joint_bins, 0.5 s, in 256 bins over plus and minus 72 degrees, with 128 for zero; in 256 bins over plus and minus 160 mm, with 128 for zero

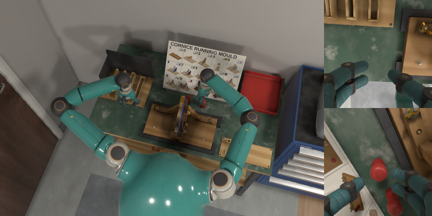R joints 108 40 -73 76 91 -91 -97, 572 -60 94, 0 0 -100, -91 41 0, 38, tips 0 -28 145, 12 27 146, -12 27 146. L joints 118 98 -83 125 -72 87 -37, 396 303 177, 0 0 -100, 1 -100 0, 28, tips 0 23 146, 12 -22 147, -12 -22 147. Torso joints 413. Base. Camera -292 -128 1718, 41 15 -90, 28 -96 -3

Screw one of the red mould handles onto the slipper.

122 127 127 128 124 134 127 76 128 128 128 128 128 128 128 128 128 128 128 128 128 128 128 128 57 128 128 128 128 128 128 128 128 128 128 128 128 128
